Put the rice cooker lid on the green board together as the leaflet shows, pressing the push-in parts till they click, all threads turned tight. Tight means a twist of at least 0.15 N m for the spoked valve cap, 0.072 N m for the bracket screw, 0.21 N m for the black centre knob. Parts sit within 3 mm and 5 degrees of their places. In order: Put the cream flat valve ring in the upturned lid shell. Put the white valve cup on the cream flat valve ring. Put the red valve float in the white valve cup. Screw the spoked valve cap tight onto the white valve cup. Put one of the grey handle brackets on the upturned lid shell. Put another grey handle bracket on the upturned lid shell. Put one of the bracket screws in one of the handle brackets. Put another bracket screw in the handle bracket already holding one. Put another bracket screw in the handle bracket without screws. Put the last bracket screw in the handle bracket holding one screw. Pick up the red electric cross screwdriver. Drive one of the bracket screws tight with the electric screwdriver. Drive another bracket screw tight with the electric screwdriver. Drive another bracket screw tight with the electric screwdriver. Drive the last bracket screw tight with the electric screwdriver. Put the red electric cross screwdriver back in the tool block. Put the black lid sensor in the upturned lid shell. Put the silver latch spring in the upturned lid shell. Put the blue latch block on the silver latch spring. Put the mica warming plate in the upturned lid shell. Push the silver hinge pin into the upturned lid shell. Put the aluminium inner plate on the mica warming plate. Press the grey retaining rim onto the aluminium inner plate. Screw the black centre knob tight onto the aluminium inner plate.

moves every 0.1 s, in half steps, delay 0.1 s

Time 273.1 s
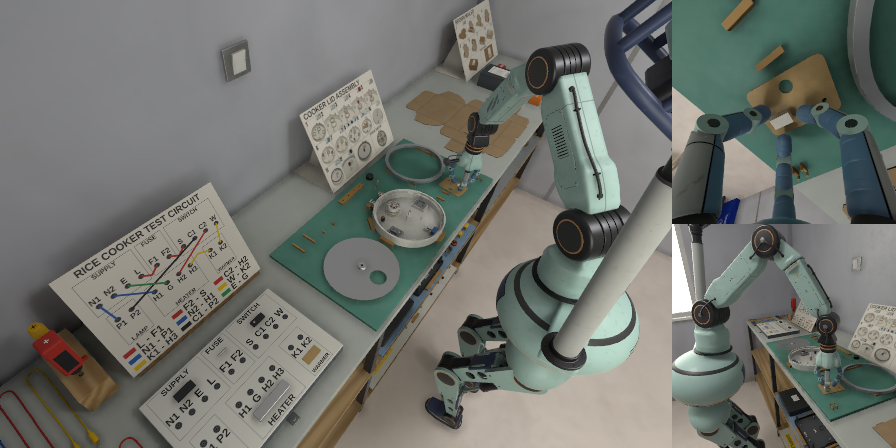C548 R619732508500600500523500597032t500476647i521512646m479512646e627599458

R500504500
hold
hold
Rt500505500i496498500m504498500
hold
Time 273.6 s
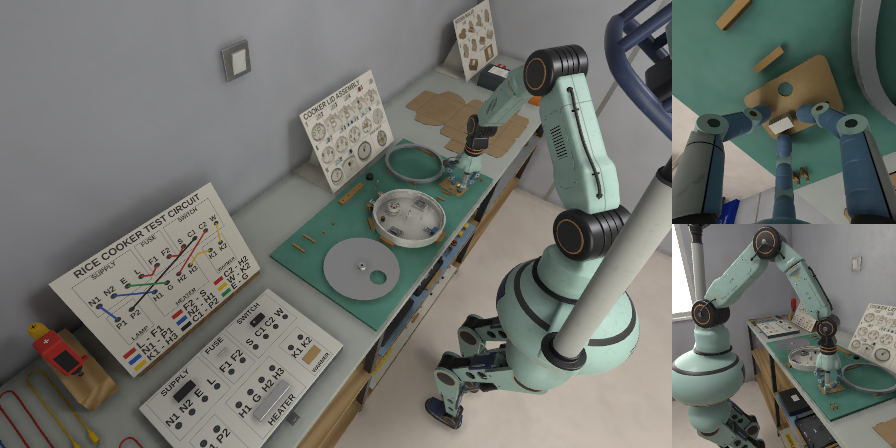C548 R619733508500600500523500597031t500476647i520511646m480512646e627599458

Rt500505500i496498500m504498500
Rt500505500i496498500m504497500
Rt500505500i496498500m504497500
Rt500505500i496498500m504497500
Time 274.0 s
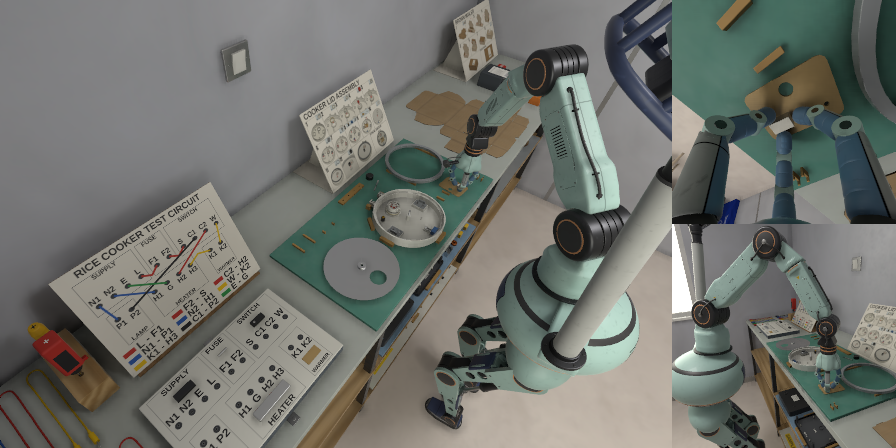C548 R619733508500600500523501597019t500483647i515509647m485509646e627599458

Rt500505500i496498500m504498500
Rt500500499i496497500m500501500
Rt500503499i497498499m503498499
Rt500506497i494496496m507496496
Rt500510496i491495494m511493494
Ri490495494
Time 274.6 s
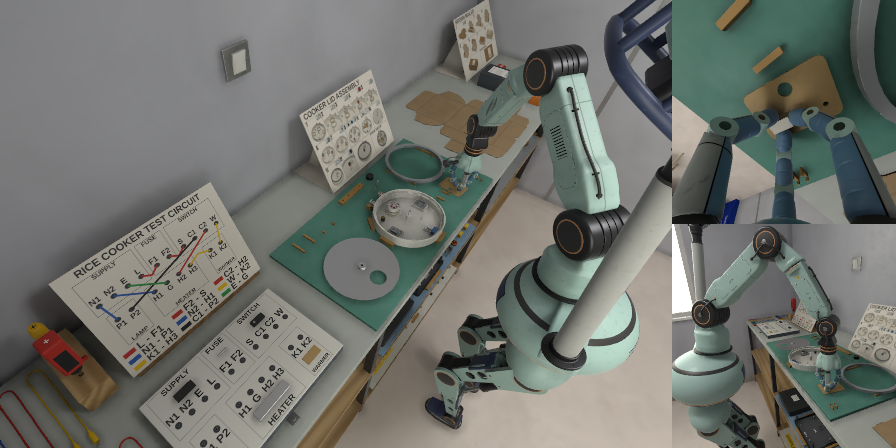C548 R619733508500600500523501597013t500486646i512507646m487508646e627599458

hold
hold
R500490500m510493494
R500474500
R498452496500502500500t500505497i495496497m506494496
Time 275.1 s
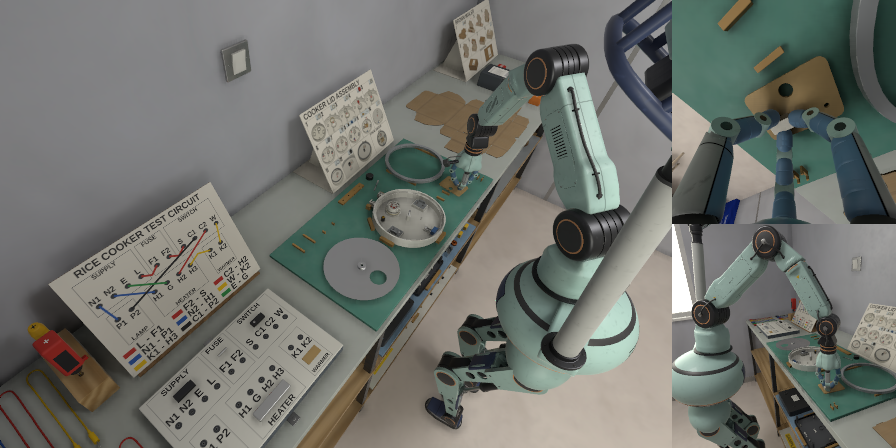C548 R619730508500600500523500597013t500486646i512507646m487508646e627597457

R494438492500506500500
R477446478500518500500m506494497
R462466461500532500500i494497497
R445484445500546500500
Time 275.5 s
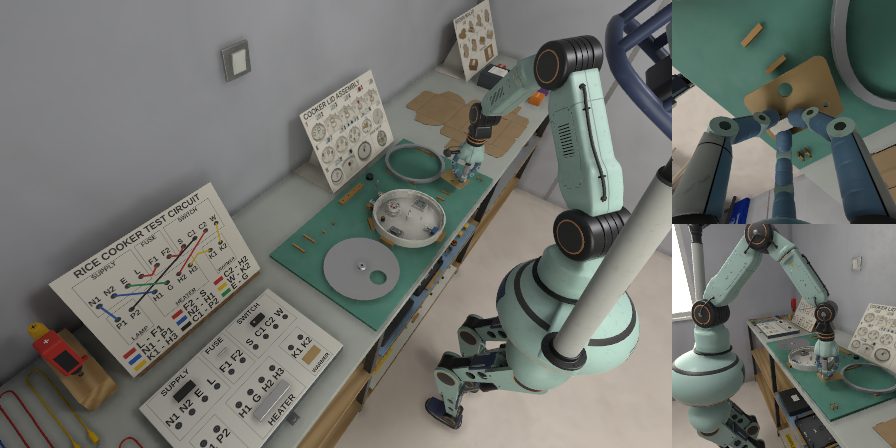C548 R615719503500600500536500593013t500485646i512507646m487508646e626589449

R435496435500554500500
R426500426498562501500t500508497i493496496m508494495
R423500420498568501500i492495496m509493495
R419500418498570501500t500509496
